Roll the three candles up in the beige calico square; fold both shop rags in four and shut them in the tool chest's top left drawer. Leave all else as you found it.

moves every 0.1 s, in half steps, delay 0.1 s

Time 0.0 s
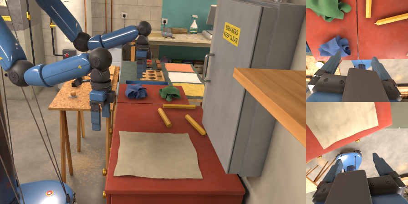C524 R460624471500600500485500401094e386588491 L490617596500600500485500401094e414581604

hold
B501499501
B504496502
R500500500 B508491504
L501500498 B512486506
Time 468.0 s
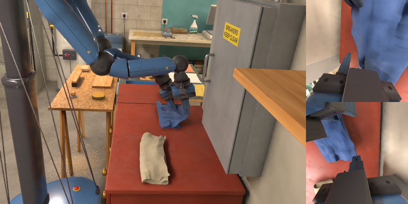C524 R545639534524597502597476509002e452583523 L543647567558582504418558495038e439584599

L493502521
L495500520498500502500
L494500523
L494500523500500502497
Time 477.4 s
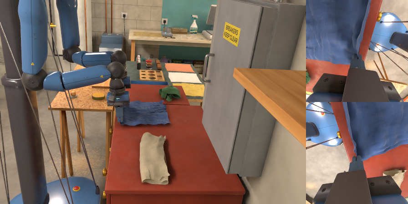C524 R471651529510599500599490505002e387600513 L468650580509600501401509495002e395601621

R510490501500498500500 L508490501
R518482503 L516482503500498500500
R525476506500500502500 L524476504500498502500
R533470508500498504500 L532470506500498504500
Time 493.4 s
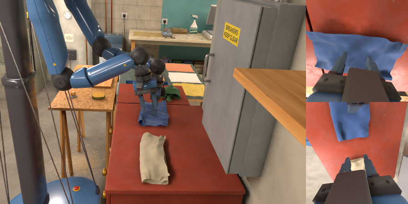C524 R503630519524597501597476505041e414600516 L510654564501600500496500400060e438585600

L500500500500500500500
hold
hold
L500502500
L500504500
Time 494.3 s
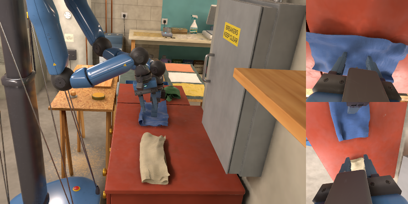C524 R503630519524597501597476505041e414600516 L510656564500600500496500400060e439584600

L498504500
hold
L500506500500500500495
hold
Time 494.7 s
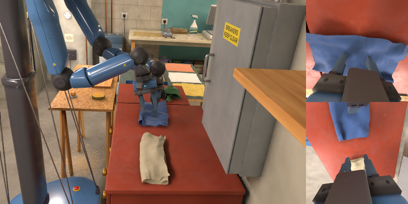C524 R503630519524597501597476505041e414600516 L510656564500600500496500400059e439584600

L498506500
hold
L498508500
hold
L498508500500500502492
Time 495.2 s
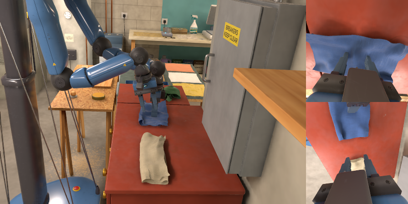C524 R503630519524597501597476505041e414600516 L510656564500600500496500400053e439584599

hold
hold
L498506502500500500500
L498506502500500500492
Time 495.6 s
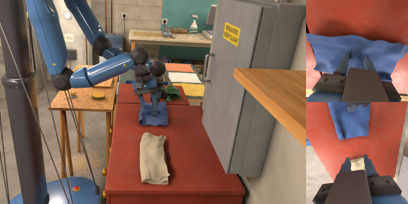C524 R503630519524597501597476505041e414600516 L510656564500600500496500400046e439584599

hold
L498508500
hold
L498508500500500500492
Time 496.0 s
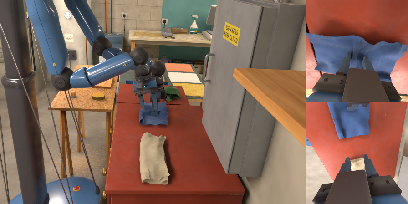C524 R503630519524597501597476505041e414600516 L510656564500600500496500400038e439584599

hold
hold
hold
L498508502500500502492
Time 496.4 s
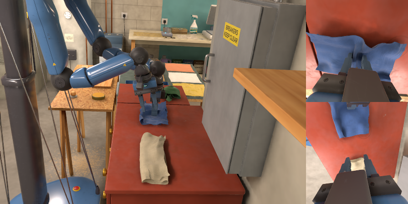C524 R503630519524597501597476505041e414600516 L510656564501600500496500400031e439584599

hold
hold
hold
L498508500500500500492
hold
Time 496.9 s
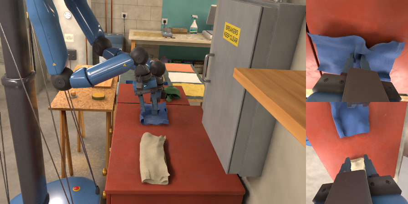C524 R503630519524597501597476505041e414600516 L510656564500600500496500400018e439584599

hold
hold
L498508502500500502492
hold
hold
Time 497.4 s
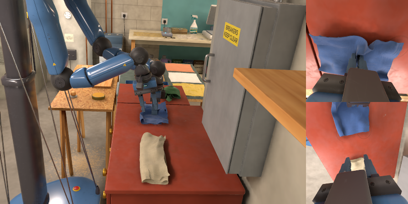C524 R503630519524597501597476505041e414600516 L510656564500600499496499400010e439584599

hold
L498508502500500500495
L498508502500500500495
hold
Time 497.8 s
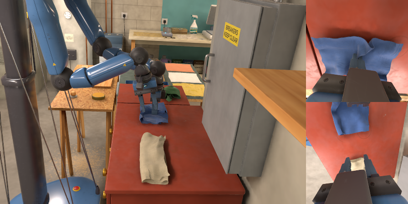C524 R503630519524597501597476505041e414600516 L510656564500600499496499400004e439584599

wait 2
L498506502502500502490
hold
L498508502500500500500
hold
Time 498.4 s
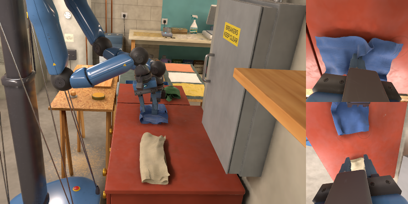C524 R503630519524597501597476505041e414600516 L510656564500600500496500400003e440584599

hold
hold
hold
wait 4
L500498502
